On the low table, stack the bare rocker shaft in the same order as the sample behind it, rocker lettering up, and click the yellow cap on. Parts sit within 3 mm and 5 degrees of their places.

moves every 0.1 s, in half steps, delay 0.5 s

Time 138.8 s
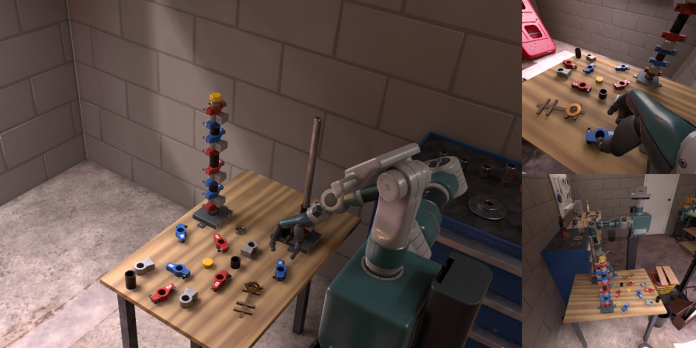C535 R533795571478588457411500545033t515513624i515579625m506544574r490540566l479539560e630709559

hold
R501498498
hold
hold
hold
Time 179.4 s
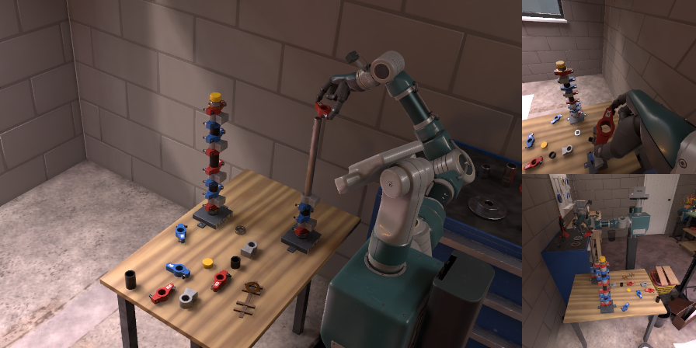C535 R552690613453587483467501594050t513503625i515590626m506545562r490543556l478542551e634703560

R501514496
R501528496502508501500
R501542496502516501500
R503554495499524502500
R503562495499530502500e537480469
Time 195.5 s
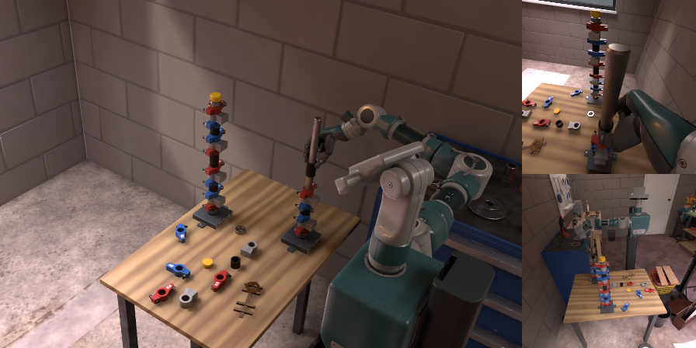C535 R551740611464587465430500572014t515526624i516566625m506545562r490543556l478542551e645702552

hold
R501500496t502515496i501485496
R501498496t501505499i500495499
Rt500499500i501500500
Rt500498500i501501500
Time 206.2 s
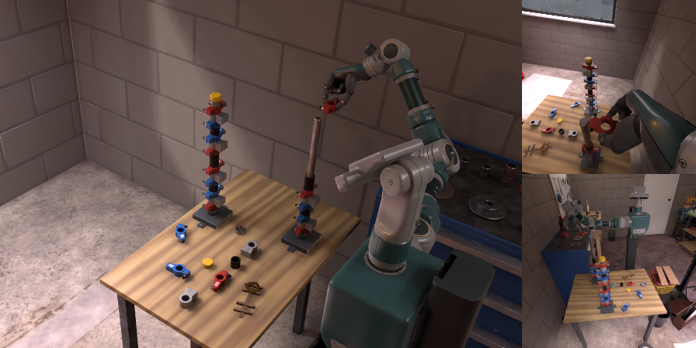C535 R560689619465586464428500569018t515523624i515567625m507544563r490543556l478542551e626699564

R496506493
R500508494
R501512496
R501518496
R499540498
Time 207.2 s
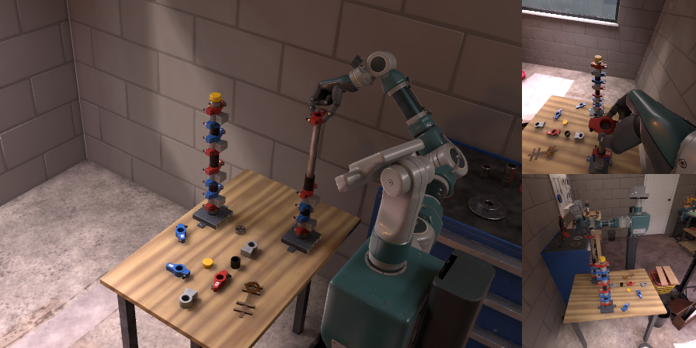C535 R551699611465587464428500569018t515523624i515567625m507544563r490543556l478542551e631702561

R501602498502502501500e525502484
R501594498e518500488
R499572498500502500500e510500492
R499548498e505502497
R499528498
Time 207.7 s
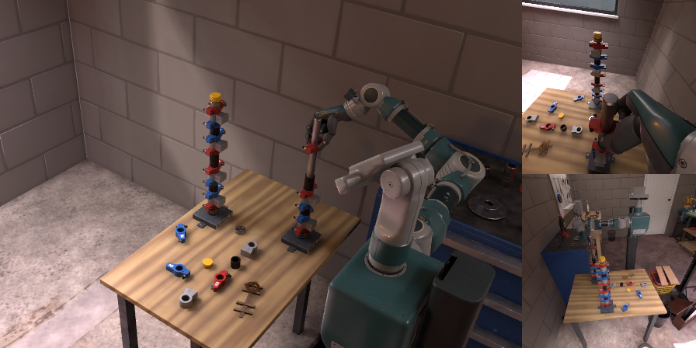C535 R551724611465586464429500570018t515523624i515567625m507545563r490543556l478542551e642704555

R499516498
hold
hold
hold
Rt501512497i502489497
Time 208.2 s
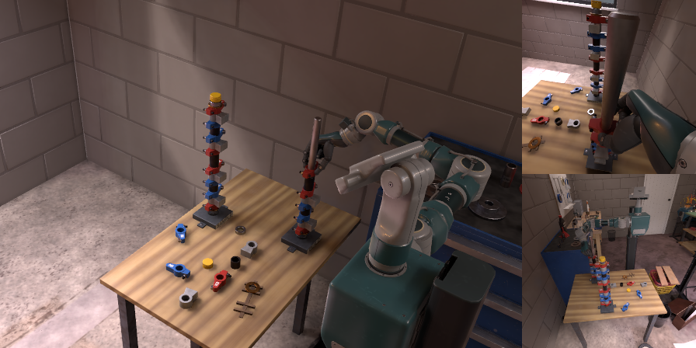C535 R551742611464586465430500571018t515523624i515567625m507545563r490543556l478542551e644704553

R501500496t499500500i500500501
Rt500499500i500501500
Rt500499500i500501500
Rt500498500i500501499
R502496499t500498500i500502500
R512488507t500492500i500510500m500499504r500499504l501498502
R529480516t500488500i500514500m500499506l501498503
R553468510499496502500t500484500i500517500m500500506r500497504l500498505
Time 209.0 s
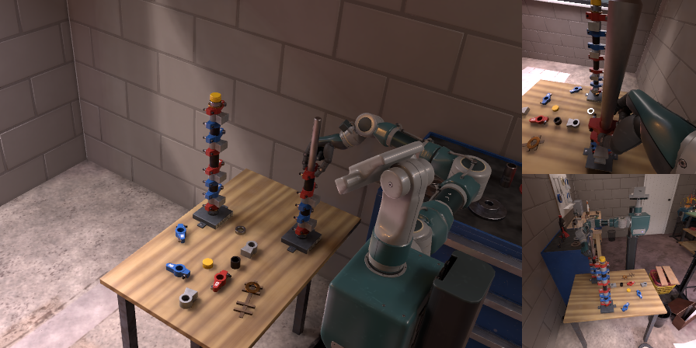C535 R551742611464587465430500571021t515521624i515569626m507545563r490543556l478542551e644704553

R573458491499492502500i500513500m499500506r500499505
R576462456497488503500t500494500m499499505r500499505
R566472424495486505500m500499504r500500504l501500502e554500446
R555482409495484505500e553504440
R549488403495484503500m500500501r500500502l501500502e550506439
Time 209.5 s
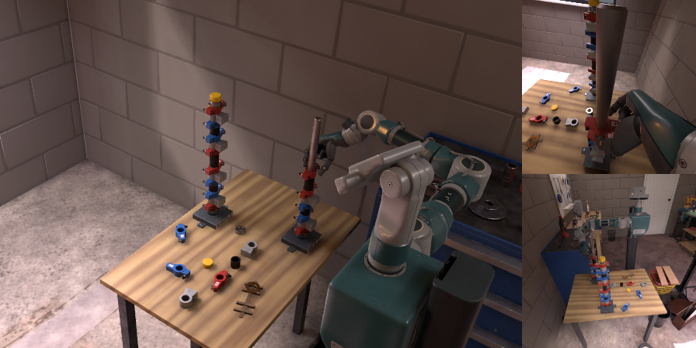C535 R555740613464586465430500571036t515512624i515581625m507544568r490542559l479540553e646703552

R543496400495482503500l500500502e546506436
R538502396493482502500
R532512397493480502500
R527522398495478503500
R519534399495476503500
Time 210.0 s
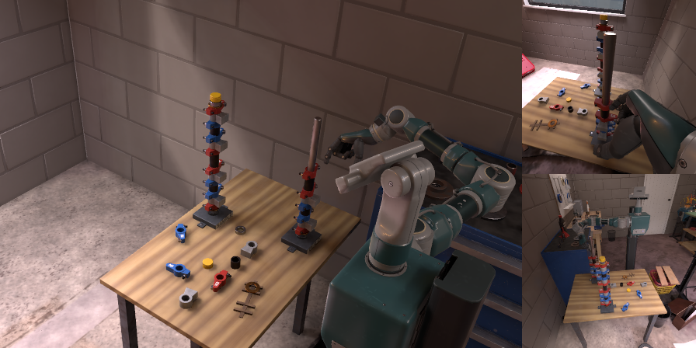C535 R573732598466584458422499562050t515503624i515591626m506543574r490540565l479539558e659703537

R509546403496476501500
R496564414496474499500
R484576427498474499500
R472586443500474500500
R461592454501474498500
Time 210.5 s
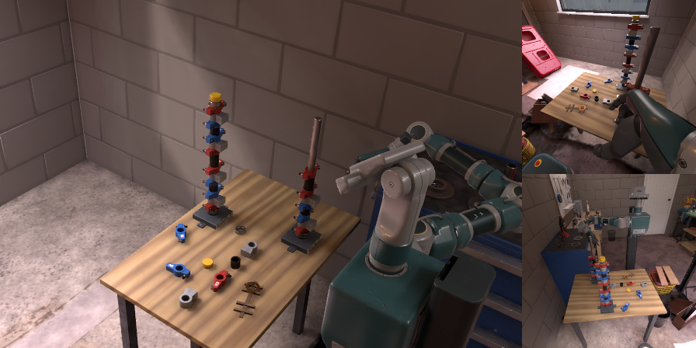C535 R583735571471581449412499548050t515503624i515591626m506543574r490540566l479539559e669705519

R451594466502474499500
R445594475504474499500e467514570
R441590480506476500500
R436586485508476500500
R429584487508476500500
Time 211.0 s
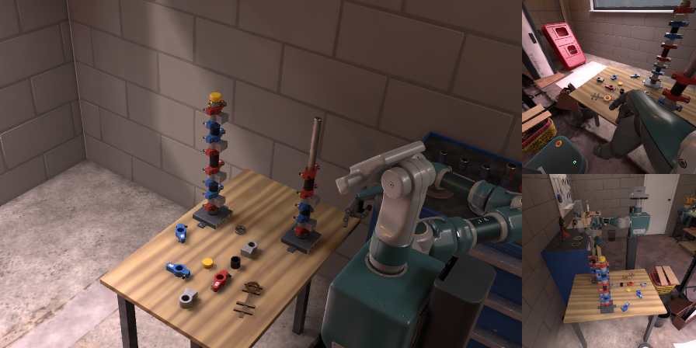C535 R580754551484580443403499526050t515503624i515591626m506543574r490540566l479539559e669707519

R423580488508474500500
R416572490510472501500
R411564493512472501500
R405554491512470501500e374506578
R399544490514468504500e374518561
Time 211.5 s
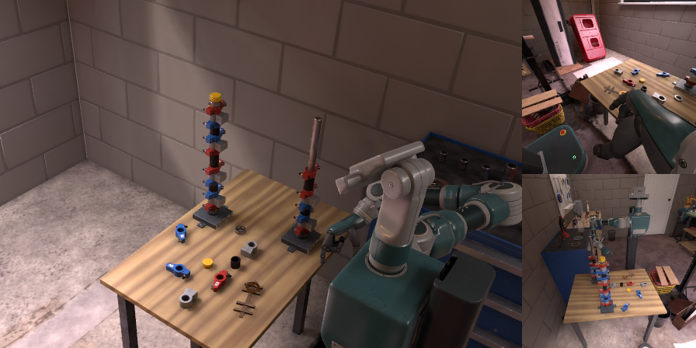C535 R566779545498583444400499502050t515503624i515591626m506543574r490540566l479539559e655709542

R396532487513468506500e371522548
R394522486513468506500
R392512487514466508500
R390506485514466508500
R390498485514466508500
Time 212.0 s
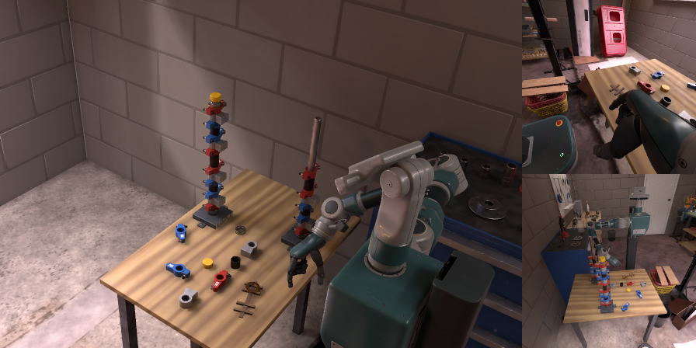C535 R543797543513587453403500475050t515503624i515591626m506543574r490540566l479539559e622710566

R392492486512466509500e381508495
R394488486512466509500e388504486
R393484488511466511500e390508479
R396484487511466511500e392512471
R396484487511466513500e392512463
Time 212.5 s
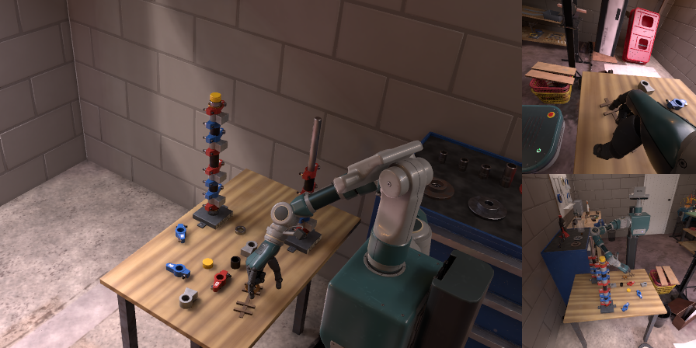C535 R511802541520593470418500443050t515503624i515591626m506543574r490540566l479539559e588715572

R400490486509466513500
R408498488507468512500
R428514489506472510500
R448528492504478507500
R472534495503486503500
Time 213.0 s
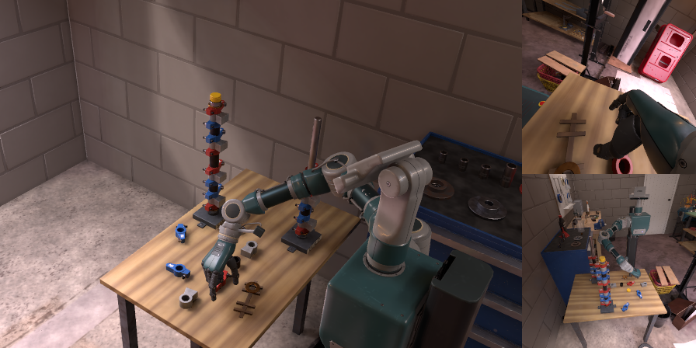C535 R482799538518597486441499420050t515503624i515591626m506543574r490540566l479539559e558717565

R490532497504494501500
R499520498
hold
R501498498499500502500
hold
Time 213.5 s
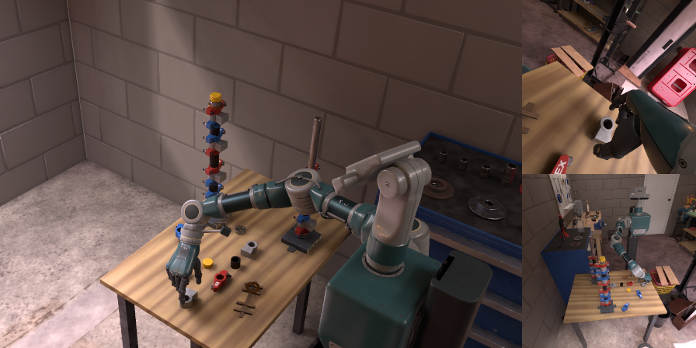C535 R464803537513599493461499408050t515503624i515591626m506543574r490540566l479539559e538725551

R502498499500500500500
R502500499t500502500i500498500
R502502501502500499500t500508500i500493500
R502504501t500512500i500489500
Rt500511500i500489500
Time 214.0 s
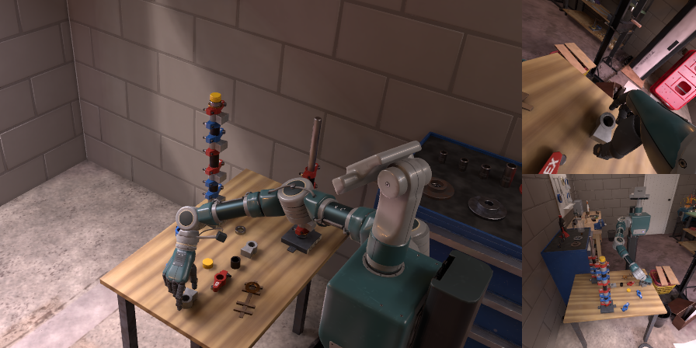C535 R464806537512599494462499408050t515503624i515591626m506543574r490540566l479539559e537727550

R501500498t500510500i500489500
Rt501503500i501496500r500500499
Rt501513498i502486498m500500497r500500497l500500498
Rt502524495i503476495l501500497
Rt501526495i502475495m500500497r500500497
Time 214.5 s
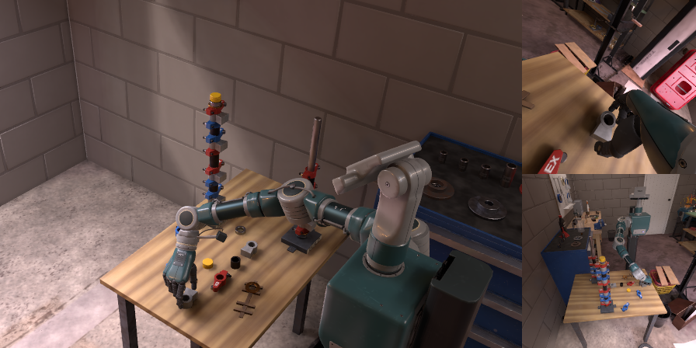C535 R464807538513599495462500408036t515512625i515583626m506543574r490540566l479539559e537727550

Rt502529494i503472494m500500497r500500497l501501497
Rm500500497r500500497
Rm500500497r500500497l500500498
R501496496m500500497r500500497l500500498
R503482497
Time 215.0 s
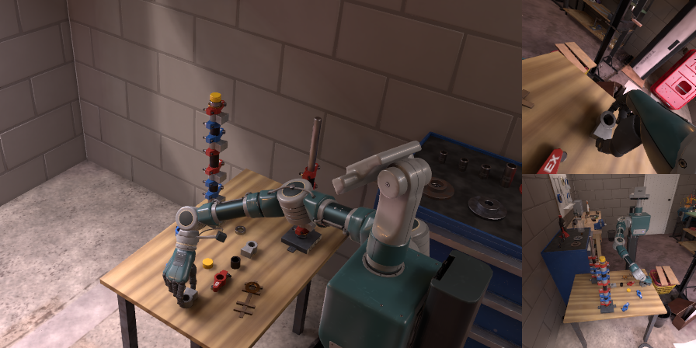C535 R464807538513599495462500408033t515514624i515579625m506544571r490540564l479539557e537727550

R506466493500502500500m500500497r500501497l500501498e510472515
R517458484502510501500
R531462471502516501500m500501497l500501498
R546480459500518500500r499501499
R553498450498520499500
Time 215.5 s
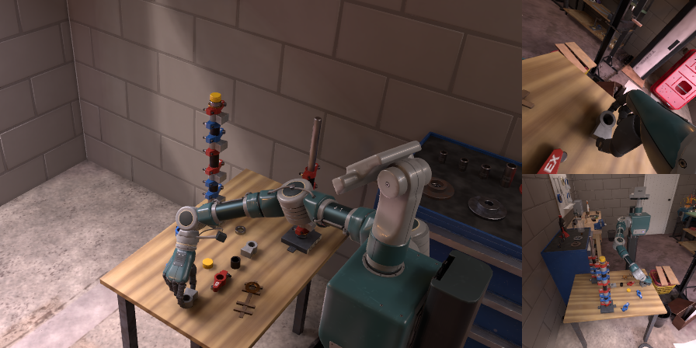C535 R464806537513599495462500408032t515514624i516579625m506544567r491540559l479540553e537726550

R547518455498518499500e545492525
R536532466500514500500t503529494r500502499l500501500e525502513
R522536481500508500500e514516504
R508532492e501520498
R501516498
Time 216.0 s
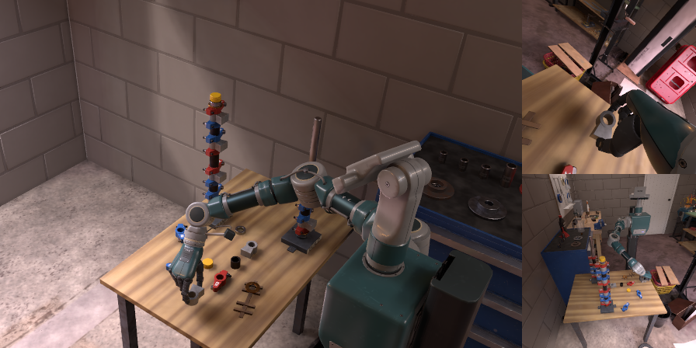C535 R472799531513599494451501413033t515514624i516579625m506545563r490541557l478541551e550718561

hold
hold
Rt502522496i501479496
Rt501507499i500493499
R501498498t500499500i500501500
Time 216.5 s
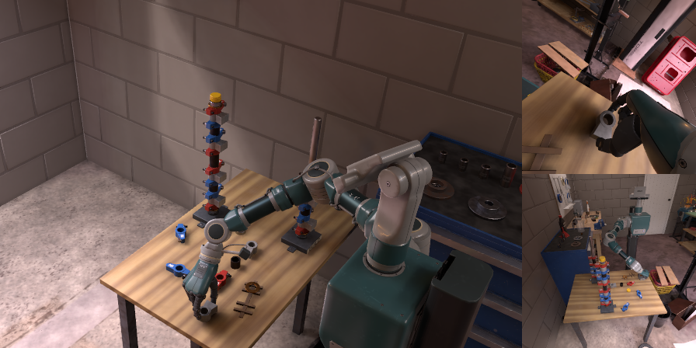C535 R478807525512599492444500417033t515514624i516579625m506545563r490543556l478542551e553719562

Rt500499500i501501500
R501498498500502500500t500498500i501501500
R501494498t500498500i500502500
R501480498500500500500t500494500i500505500m500500502r500499501l500499501
R499466498499500498500t500490500i500510500m500499506r500499502l500500503
R494458500496500493500t500492500i499507500m500500506r500498506l500499504
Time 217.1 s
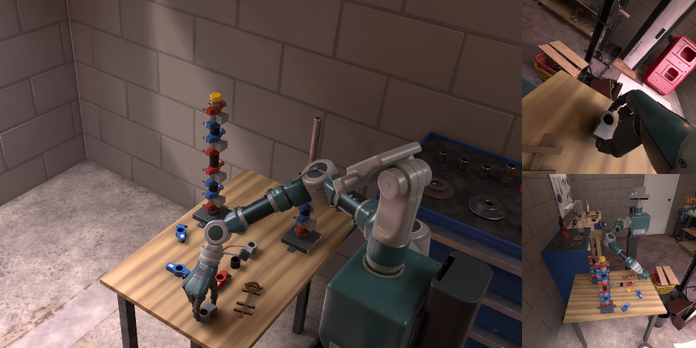C535 R478807525512599492444500417036t515512624i516581625m506545563r490543556l478542551e553719562

R489460503490498485500t500496500m500500506r500499504l501498506
R488472505485500477500m500500505r500499507
R493484502483502473500m500499504r500499505l500499502
R499496498481500472500m500500503r500499503l500500502
R503506497482500474500r500500502
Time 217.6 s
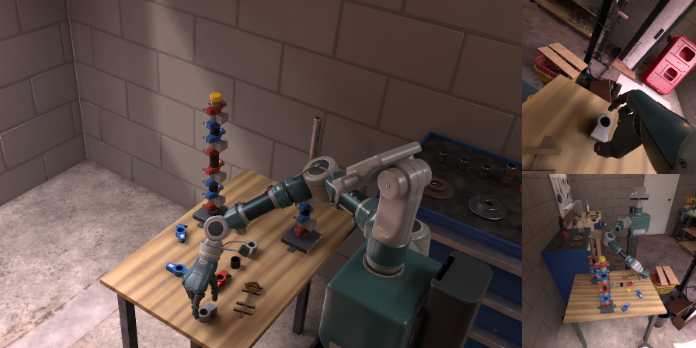C535 R478801525514599491443500418049t515503624i516590626m506544568r490542558l478542554e553716563

R505526497487500480500m500500501r500500501
R505542497491500487500l501499501
R505546497496500493500
R502534499
R501518498
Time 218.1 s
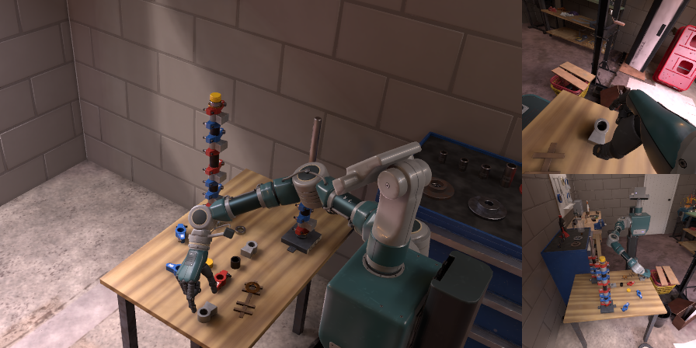C535 R477797526536590475443500418050t515502624i515591625m506544574r490540565l478540559e545721557

hold
hold
hold
R501500498500498500500t500505500i500495500
R501502498499496502500t500511500i500489500
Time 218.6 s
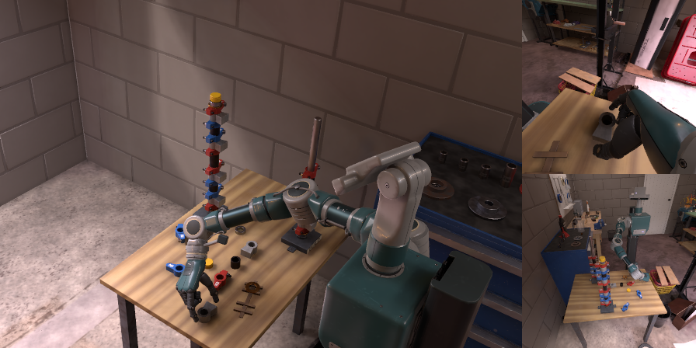C535 R478806526542586471443500418050t515502624i515591625m506544574r490540566l479539560e541729552

R501502496501496502500t500511500i500488500
Rt500511500i500488500
R501498498t499500500i500499500
Rt500508499i501491499m500500499r500500499l500500499
Rt501519497i502481496m500500497r500500497l500500497
Rt503527495i503473494l501500497
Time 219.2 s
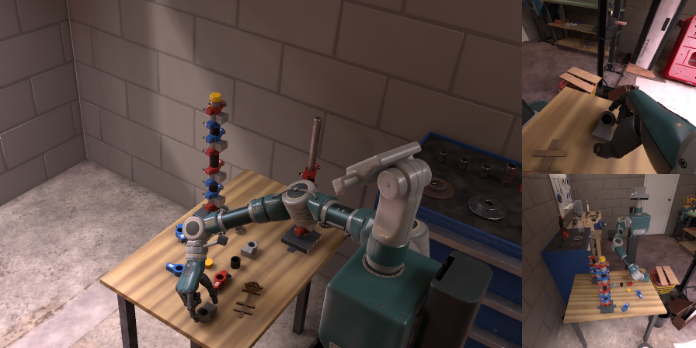C535 R478807525541587472445500416037t515511625i515581625m506544574r490540566l479539560e540730552

Rm500500497r500500497
Rt503529494i503472493m500500497r500500497l501501497
Rm500500497r500500497
R502494499m500500497r500500497l500500498
R504478501500506500500m500500497r500500497l500500498
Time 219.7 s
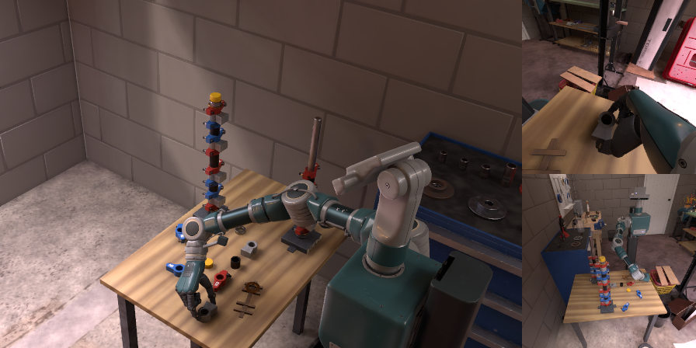C535 R478807525541587473445500416033t514513624i515578625m506544572r490540564l479539558e540730552

R505458505498512499500e529490522
R514434518498520499500m500500497r500501498l500501498
R523418529501528498500
R530406541500530500500
R534404544500526500500m500501498r499501499l500501499
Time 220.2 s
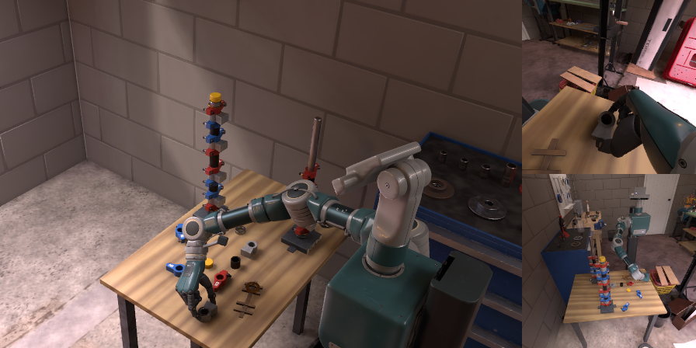C535 R478805526541587472444500417033t515514624i515578625m506544567r491540560l479539554e542729553

R535404549500524500500e571444536
R537404549500522500500e567446528
R538406552500520500500r500501499e565452521
R538408552500518500500
R540408552499518498500
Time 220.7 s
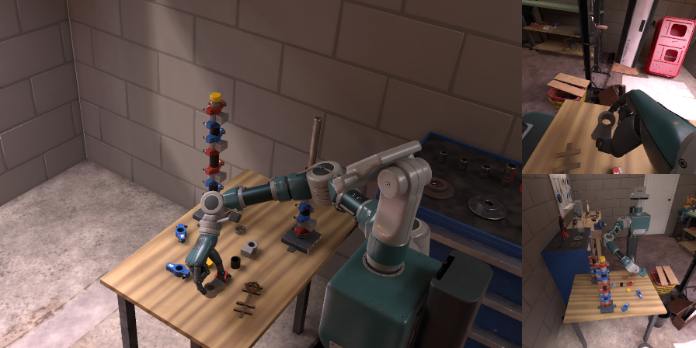C535 R484784534534587463426500432033t515514624i515578625m506544564r490541558l479541552e561718566

R540408552499518498500
R540408552500518500500e555468504
R542410553500518500500e551466501
R542412553500520500500e550470499
R543412555500520500500e549474496
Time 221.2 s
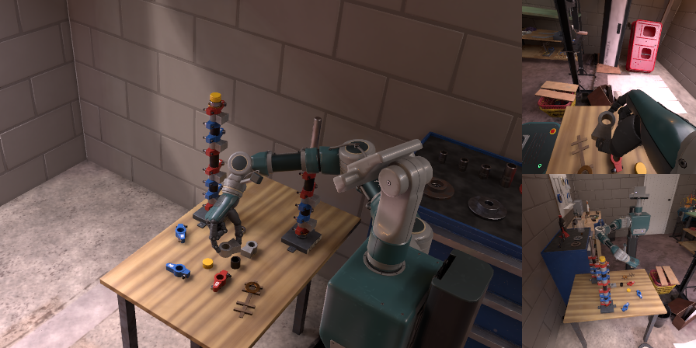C535 R493759549526587458415500447033t515514624i514578625m506545563r490542556l478541551e579705571

R543412555500520500500e543476495
R543414555501522498500
R545416558501522498500
R547416558500524500500
R548418559500524500500
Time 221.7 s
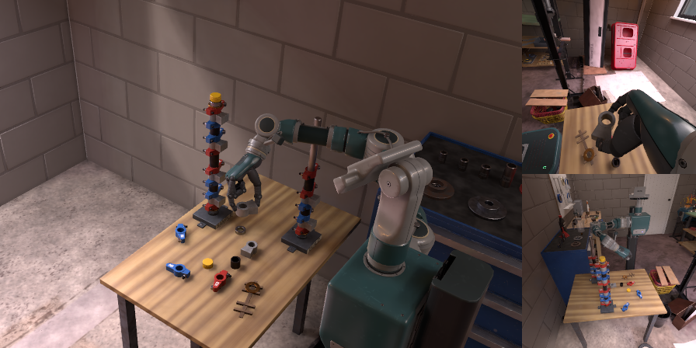C535 R504735564518587453407499464033t515514624i514578625m506545563r490542556l478541551e594697571

R550420559500526500500
R552422560500528500500e523478492
R556424561501528498500e519476491
R560428562501530498500e514480493
R564436563500532500500e514484495
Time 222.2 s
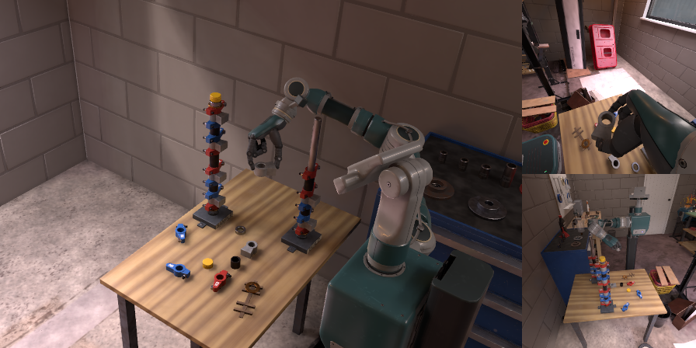C535 R516713580507587450401500485033t515514624i514578625m506545563r490542556l478541551e604692570

R572444565502532501500e519486493
R578454564502532499500e517488492
R583466562501534498500e521494491
R586480558500536500500e529500491
R584494549500532500500
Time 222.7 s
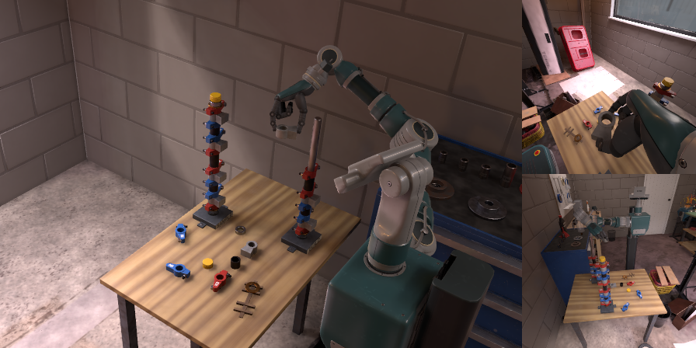C535 R531694598493586450401500513033t515514624i514578625m506545563r490542556l478541551e610687568

R573504538501528498500
R545508516501520498500
R519508497502514499500
R505504489
R502500492
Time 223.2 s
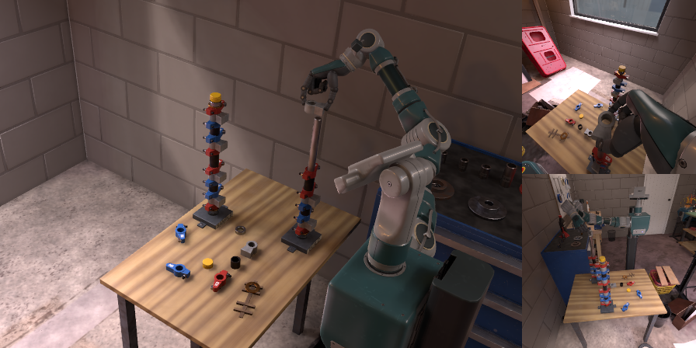C535 R554687616477586455411500545033t515514624i514578625m506545563r490542556l478541551e618686565

hold
hold
hold
hold
R500498494
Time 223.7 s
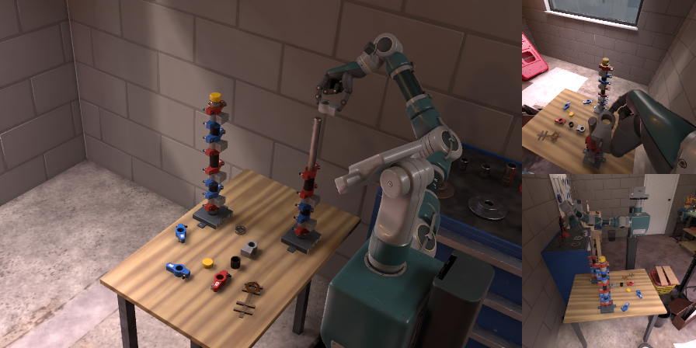C535 R558688617474587458415500553033t515514624i514578625m506545563r490542556l478541551e624690564

hold
R502498494
hold
hold
R492498483
R483498473
